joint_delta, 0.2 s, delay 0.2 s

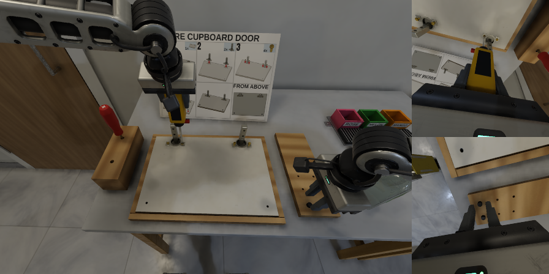R joints 59 77 -83 137 -112 79 -27, 273 -267 893, 0 0 -100, 100 -1 0, 25. L joints 108 28 -107 106 -97 73 -102, 477 78 1031, 34 0 -94, 2 100 0, 42. Torso joints 451. Base. Head 0 50. Camera 116 0 1320, 64 0 -76, 0 -100 0

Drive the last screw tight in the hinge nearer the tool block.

R501499500499501501499500 L494500495501489492505490 B500500500
